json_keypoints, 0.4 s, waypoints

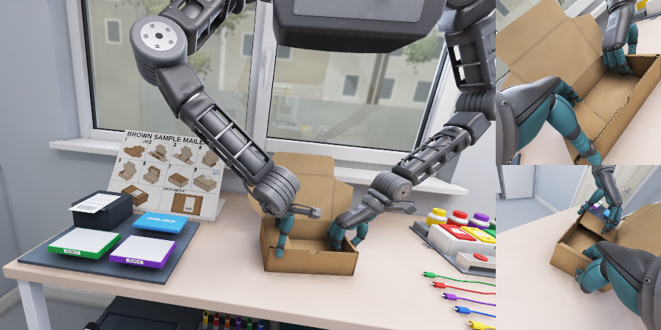R -33 -123 848, -10 -3 -99, -14 99 -1, 4, tips 20 57 112, 25 75 125, 3 76 131, -14 76 123. L -72 71 890, 12 -2 -99, -96 24 -12, 96, tips 20 27 117, 22 -88 128, 4 -83 125, -12 -92 122. Base. Camera -611 145 1230, 96 7 -27, 10 -99 9
{"right": {"points": [-20.8, -120.3, 967.7, -31.5, -135.0, 848.5, -34.7, -111.7, 848.3], "thumb": [19.7, 57.0, 112.0], "index": [25.1, 75.2, 125.1], "middle": [2.7, 76.0, 131.0], "ring": [-14.5, 75.9, 122.9]}, "left": {"points": [-86.9, 73.9, 1009.4, -128.2, 84.8, 883.1, -16.4, 57.5, 897.5], "thumb": [19.6, 27.0, 116.8], "index": [21.5, -87.7, 128.2], "middle": [3.9, -83.2, 125.2], "ring": [-12.3, -92.4, 121.9]}, "base": [0.0, 0.0, 0.000]}

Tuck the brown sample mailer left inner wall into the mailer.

{"right": {"points": [-20.6, -118.6, 962.9, -31.1, -134.1, 844.0, -33.8, -114.3, 843.3], "thumb": [22.6, 76.3, 96.7], "index": [23.2, 59.5, 122.1], "middle": [3.1, 67.9, 129.5], "ring": [-14.1, 70.5, 122.1]}, "left": {"points": [-61.1, 64.6, 991.7, -128.2, 82.6, 878.0, -16.8, 52.3, 866.7], "thumb": [17.4, 31.1, 113.6], "index": [21.7, -86.9, 128.4], "middle": [3.9, -81.8, 125.2], "ring": [-12.3, -92.8, 121.7]}}
